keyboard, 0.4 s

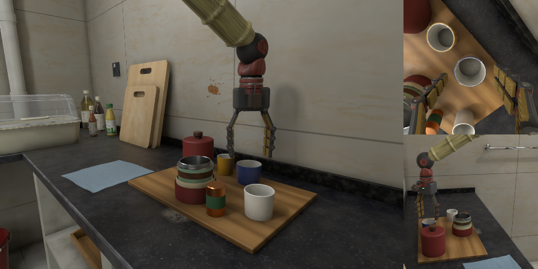R 134 177 646, 1 100 0, 100 -1 7, 90. Camera 281, 0 19 98, 100 1 0

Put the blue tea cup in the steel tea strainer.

> a1 f14 s1
